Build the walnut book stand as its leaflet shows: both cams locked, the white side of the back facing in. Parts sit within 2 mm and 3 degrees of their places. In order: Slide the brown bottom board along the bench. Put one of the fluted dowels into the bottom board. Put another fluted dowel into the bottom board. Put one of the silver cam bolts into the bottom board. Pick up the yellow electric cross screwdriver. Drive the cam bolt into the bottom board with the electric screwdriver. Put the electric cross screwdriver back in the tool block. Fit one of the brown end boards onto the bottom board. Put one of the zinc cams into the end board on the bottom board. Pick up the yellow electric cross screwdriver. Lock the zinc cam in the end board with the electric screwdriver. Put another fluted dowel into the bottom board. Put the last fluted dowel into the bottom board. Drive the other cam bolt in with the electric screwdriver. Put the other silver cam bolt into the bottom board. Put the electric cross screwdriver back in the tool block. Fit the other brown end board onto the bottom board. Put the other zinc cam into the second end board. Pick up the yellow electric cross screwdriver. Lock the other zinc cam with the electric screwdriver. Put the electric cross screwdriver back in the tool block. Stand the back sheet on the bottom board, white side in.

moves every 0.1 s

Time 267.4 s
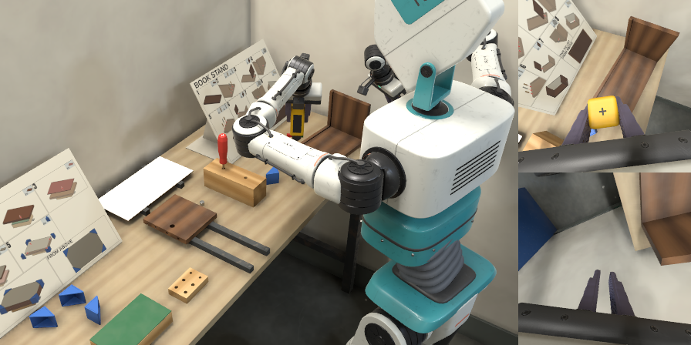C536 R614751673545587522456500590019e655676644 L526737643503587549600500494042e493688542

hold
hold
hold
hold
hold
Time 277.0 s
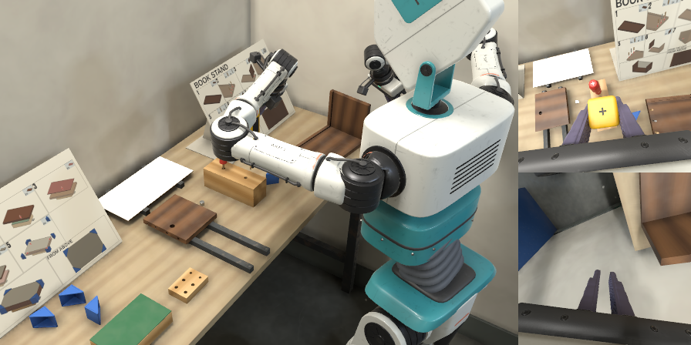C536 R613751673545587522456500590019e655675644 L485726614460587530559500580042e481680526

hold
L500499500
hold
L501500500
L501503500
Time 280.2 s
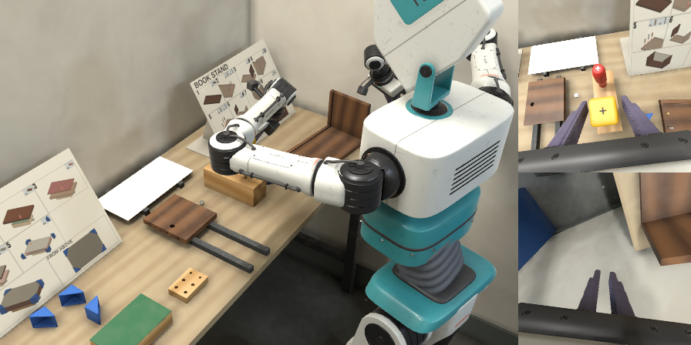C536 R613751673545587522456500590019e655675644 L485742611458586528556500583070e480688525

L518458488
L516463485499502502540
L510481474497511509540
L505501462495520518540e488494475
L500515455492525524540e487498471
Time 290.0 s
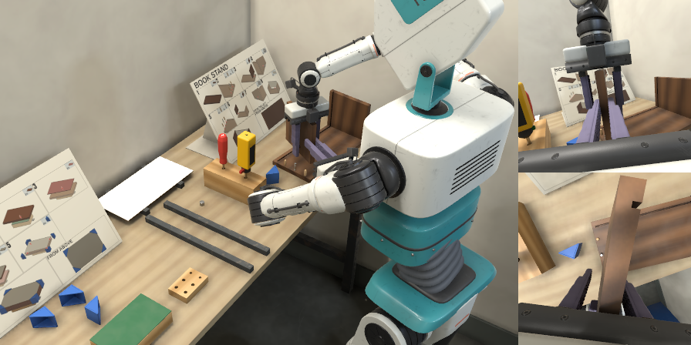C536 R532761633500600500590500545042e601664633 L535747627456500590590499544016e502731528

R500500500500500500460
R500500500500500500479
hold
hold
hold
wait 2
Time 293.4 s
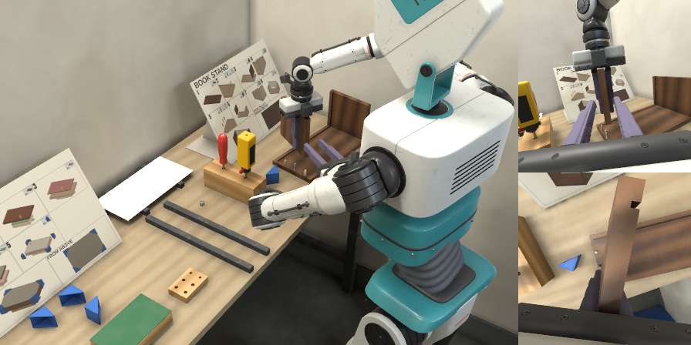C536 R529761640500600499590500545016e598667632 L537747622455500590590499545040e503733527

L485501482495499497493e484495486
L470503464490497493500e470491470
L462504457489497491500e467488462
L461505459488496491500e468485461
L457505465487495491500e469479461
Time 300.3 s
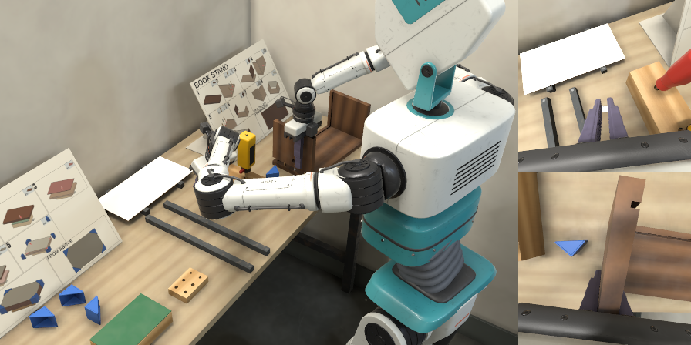C536 R530776635500600500566500575016e597675633 L452771600466587536573500569013e474701501

R502516499
R502519498497500498500
R502520498
R502518498497500498500
hold
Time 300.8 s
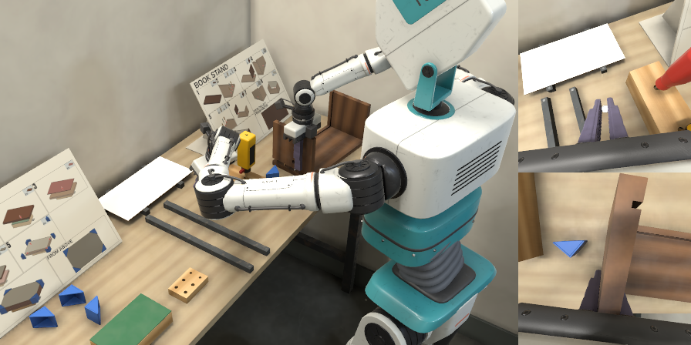C536 R530777635501600500566500575016e596677632 L452771600466587536573500569013e474701501

hold
R504516496494500495500
R505516495493500493500
R503517498498500498500
R500517501501500502500e506510504
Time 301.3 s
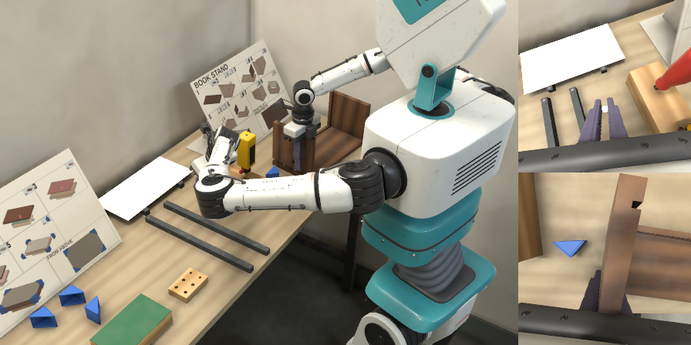C536 R530777635501600500566500575016e597677633 L452771600466587536573500569013e474701501

R502516499497500498500
R505516496493500493500
R502516498497500498500
R500516500501500502500
R502515498497500498500
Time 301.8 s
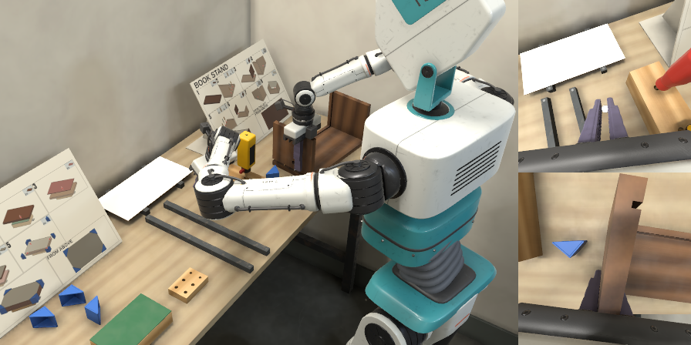C536 R530778635500600500566500575016e598678633 L452771600466587536573500569013e474701501

R505515496493500493500
R502515498497500498500
R500515500501500502500
R502515498497500498500
R505514496493500493500
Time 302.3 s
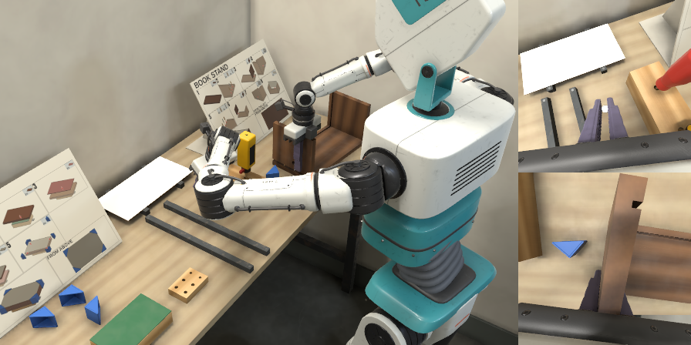C536 R530778635500600500566500575016e598679633 L452771600466587536573500569013e474701501

R502514498497500497500e495508497
R500515500501500502500e502501501
R503514498497500498500e496507498
R505514496493500493500
R502514498497500497500
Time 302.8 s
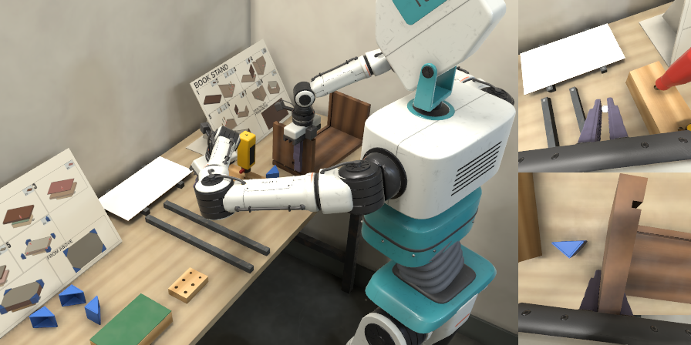C536 R530778635501600500566500575016e597679633 L452771599466587536573500569013e474701501

R500514500501500502500
R503514498497500498500
R505514496493500493500
R503514498497500497500
R500514500501500502500
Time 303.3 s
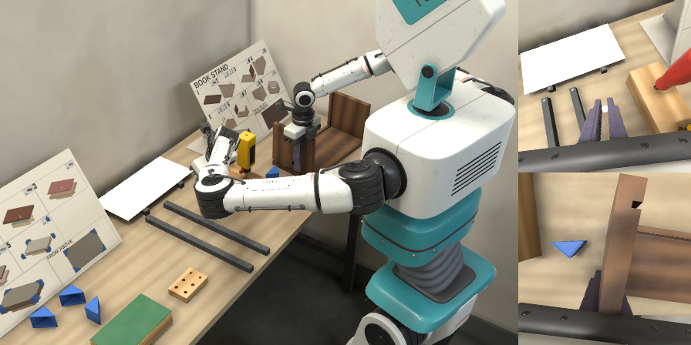C536 R530779635501600500566500575016e597679633 L452771600466587536573500569013e474701501

R503514498497500498500
R505513496493500493500
R503514498497500497500
R500514500501500502500e502500501
R501513499499500501500
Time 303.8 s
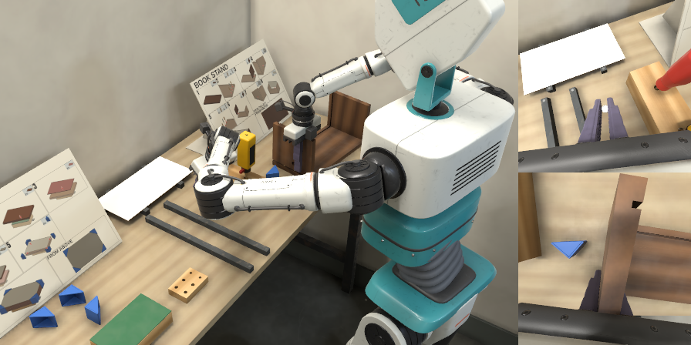C536 R530779635500600500566500575016e597678633 L452771600466587536573500569013e474701501

R502513498497500498500
R503512497
hold
hold
hold
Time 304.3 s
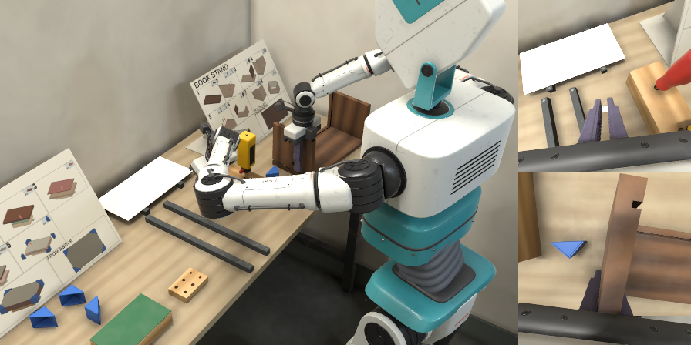C536 R530779635500600500566500575016e597678633 L452771600466587536573500569013e474701501

R505514496494500494500
R506516495492500493500
R503516498497500497500
R501517500501500501500
R503517498497500498500
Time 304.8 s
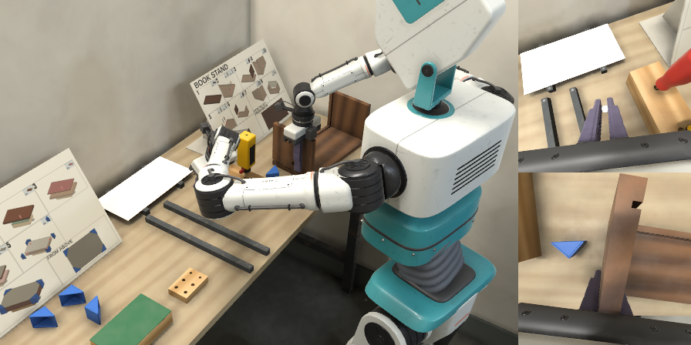C536 R530779635500600500566500575016e597679633 L452771600466587536573500569013e474701501

R505516496493500493500
R503517498497500497500
R501517500501500502500e501502501
R503517498497500498500e495510498
R505516496493500493500e490518494
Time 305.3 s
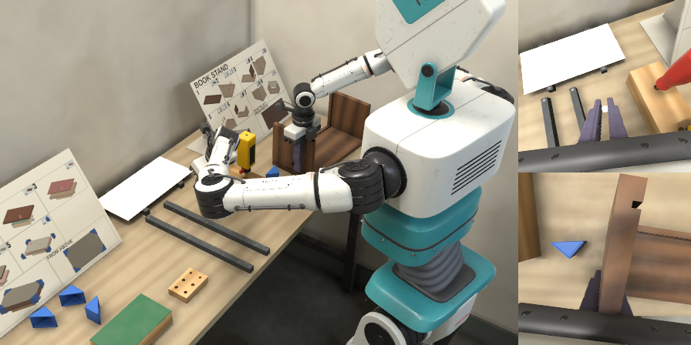C536 R530779635500600500566500575016e597679633 L452771599466587536573500569013e474701501

R503516498497500497500e496511498
R501517500500500502500e504507503
R503517498497500498500e499518501
R505516496493500493500e494524496
R503516498496500497500
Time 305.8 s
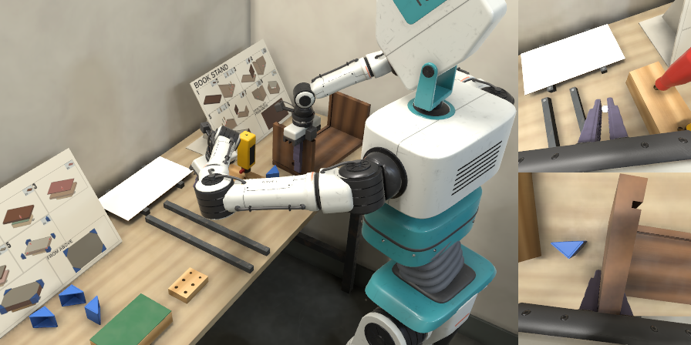C536 R530779635501600500566500575016e597681633 L452770600466587536573500569013e474701501

R501517500500500502500
R503517498497500498500
R506516496493500493500
R503517498497500497500
R501517500500500501500
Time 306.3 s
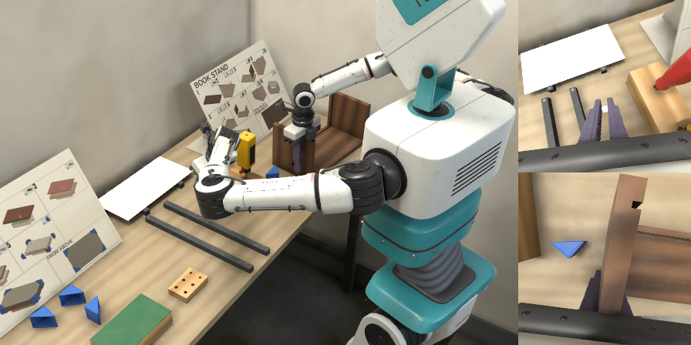C536 R530779635501600500566499575016e598681633 L452771600466587536573500569013e474701501

R503517498497500498500
R506517496493500493500
R503517498497500497500e496509498
R501517500500500501500e500502500
R503517498497500498500
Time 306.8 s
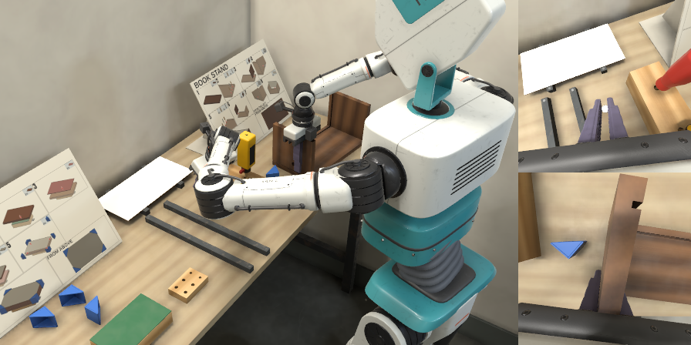C536 R530779635500600500566500575016e598680633 L452771600466587536573500569013e474701501

R506517496493500493500
R503517498497500497500
R500517500501500502500
R501517499499500501500
R503516498497500498500
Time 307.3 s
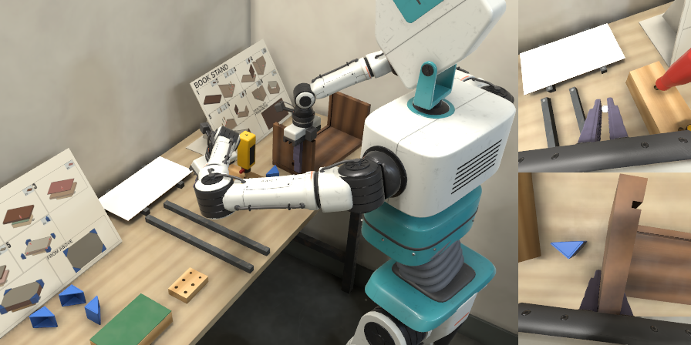C536 R530779635500600500566500575016e598680633 L452771600466587536573500569013e474701501

R503516497
hold
hold
R505516496494500494500
R506516495492500493500
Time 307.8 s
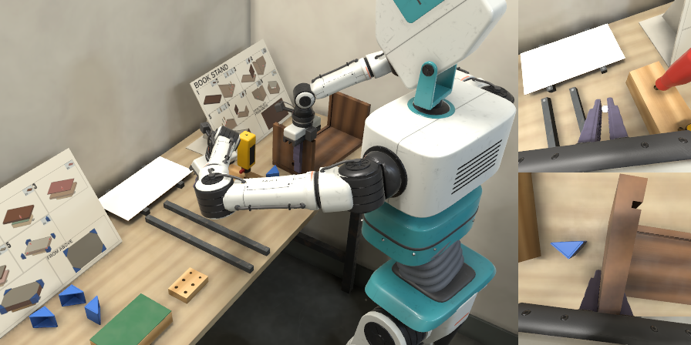C536 R530779635500600500566499575016e597681633 L452770600466587536573500569013e474701501

R503516498497500497500
R501517500500500501500
R503517498497500498500
R506516496493500493500
R503517498497500497500e494509497
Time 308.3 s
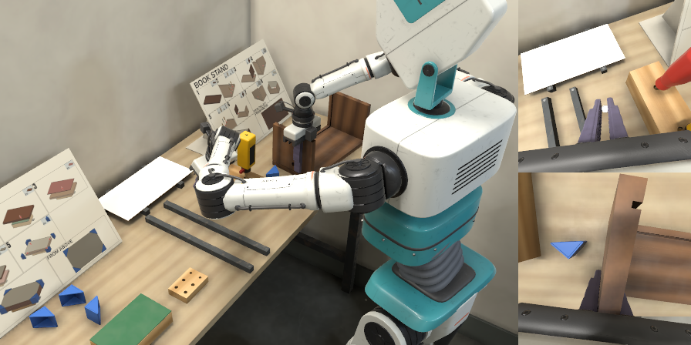C536 R530779635501600500566500575016e597681633 L452770599466587536573500569013e474700501

R501517500500500501500e500502500 Le499500500
R503517498497500498500
R506517496493500493500
R503517498497500497500
R501517500500500502500
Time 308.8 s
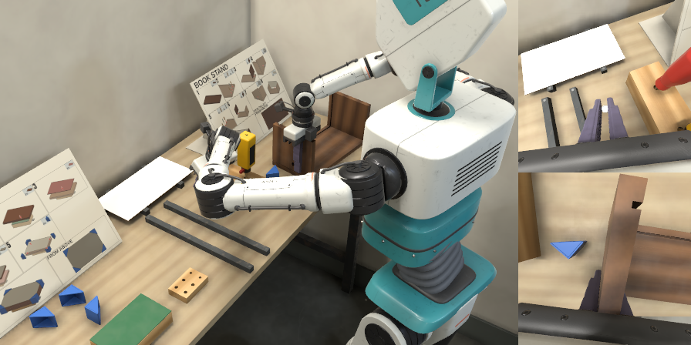C536 R530779635500600500566499575016e597680633 L452770600466587536573500569013e474700501

R503517498497500497500
R506517495493500493500
R503517498496500497500
R501517500500500501500e502504501
R503517498497500497500e495510497
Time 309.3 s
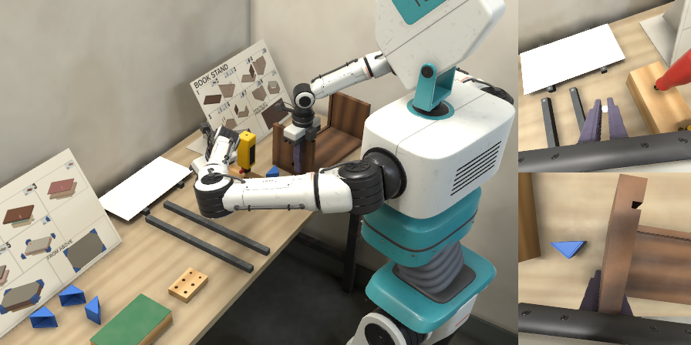C536 R530780635500600500566500575016e597680633 L452771600466587536573500569013e474700501

R506517495493500493500e489515494
R503518498497500497500e497512498
R501518500500500501500e502505501
R503518498497500498500e495511498
R506518495493500493500
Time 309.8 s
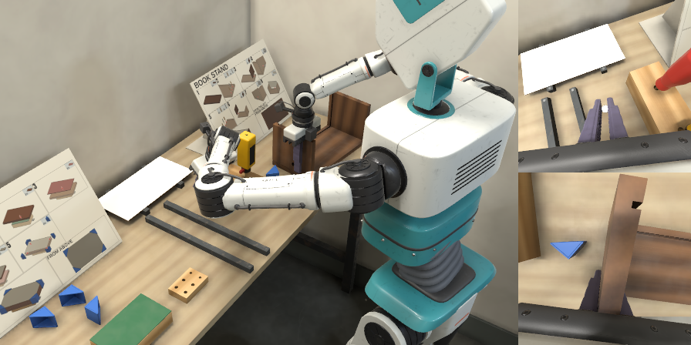C536 R530780635500600500566499575016e597680633 L452770599466587536573500569013e474700501

R503518498497500497500
R501518500500500501500
R503518498497500498500
R506518495493500493500
R503518498497500497500
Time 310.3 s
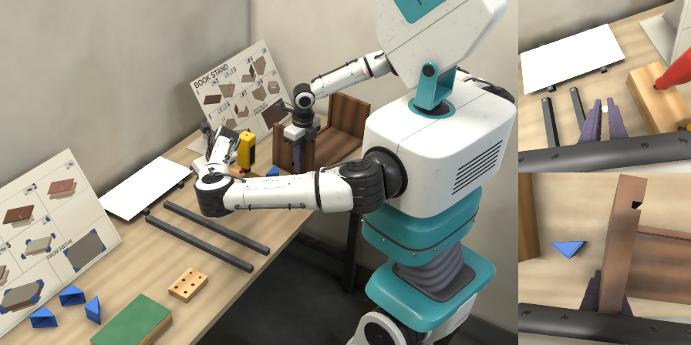C536 R530780635500600500566499575016e597680633 L453770599466587536573500569013e474700501

R501518500501500502500
R501518499499500501500
R503517497497500498500
hold
R503517497496500498500
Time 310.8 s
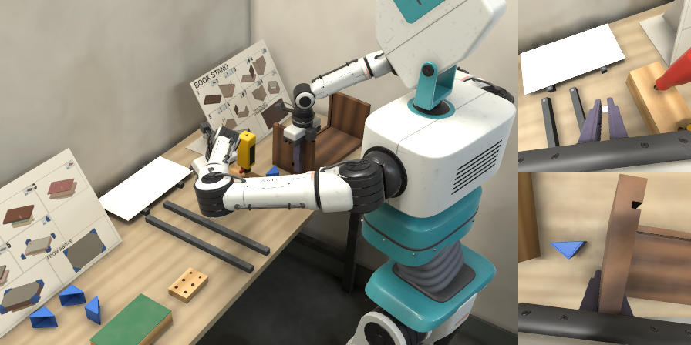C536 R530780635500600501566499575016e597680633 L452771600466587536573500569013e474700501

hold
hold
R506517495493500494500
R507516494491500492500
R503516498497500497500e495508497 Le500501500
R500516501501500502500e500501500
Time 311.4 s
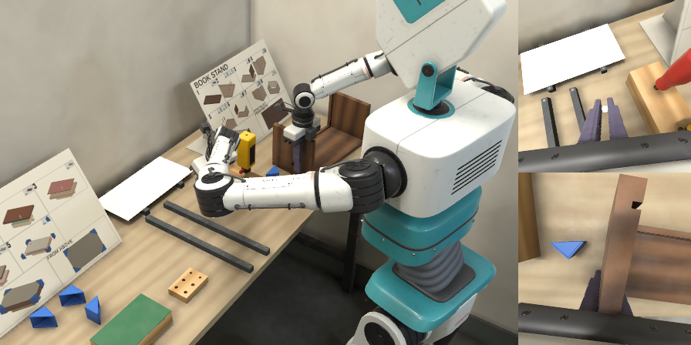C536 R530780635501600500566499575016e597680633 L452771600466587536573500569013e474700501

R503516498497500498500
R506516495492500492500
R503517498497500497500
R500517501501500502500
R504517498497500498500
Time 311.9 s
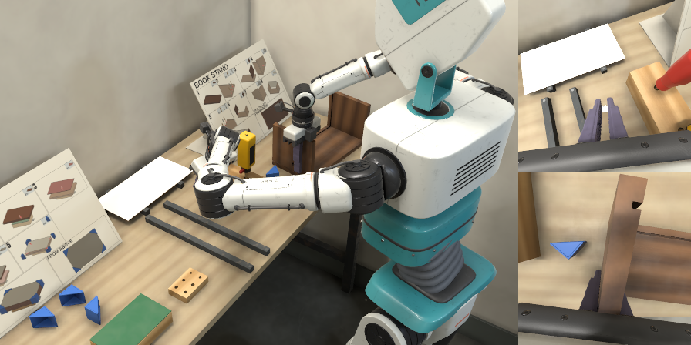C536 R530780635500600500566499575016e597680633 L452771600466587536573500569013e474700501

R507516495492500492500
R503517498497500497500
R500517501501500502500
R503517498497500498500
R507517495492500492500
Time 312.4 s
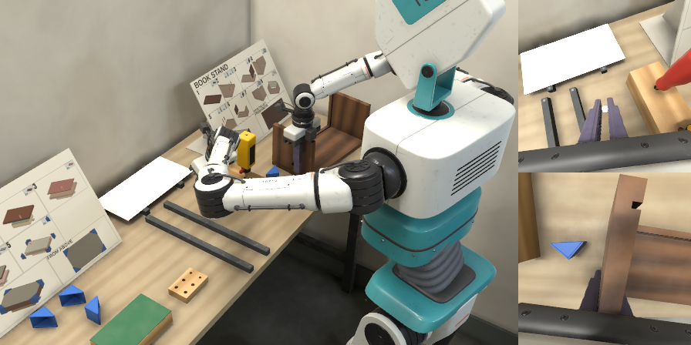C536 R530780635500600501566499575016e597680633 L452771599466587536573500569013e474700501

R504517498496500497500
R501517501501500502500
R504517498497500497500
R507517495492500492500
R503517498496500497500
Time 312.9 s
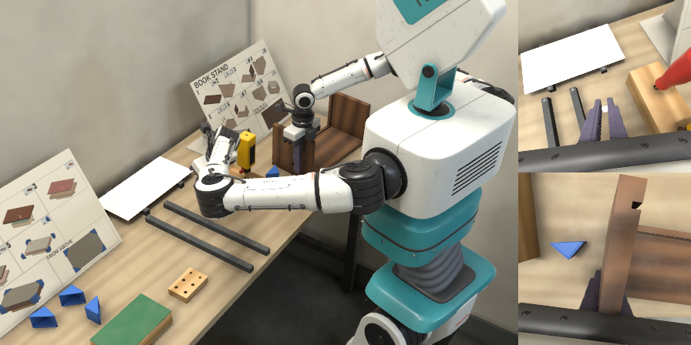C536 R530780635500600500566499575016e597681633 L453770599466587536573500569013e474700501

R500517501501500502500
R504517498497500497500
R507517495492500492500
R504518498496500497500
R500518501502499503500
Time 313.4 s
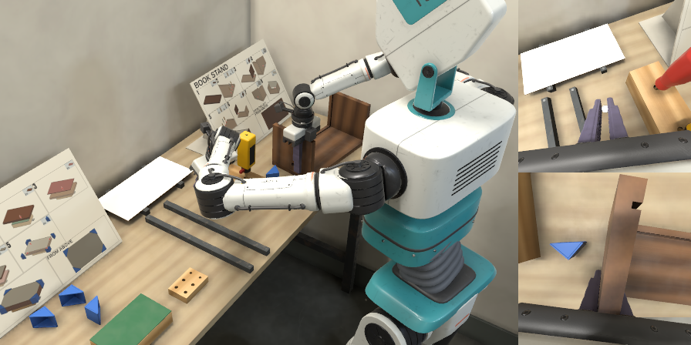C536 R530780635500600500566499575016e597681633 L452771600466587536573500569013e474700501

R501517500500500501500
R503517498497500498500
R504517497496499497500
hold
hold
R507516495493500494500
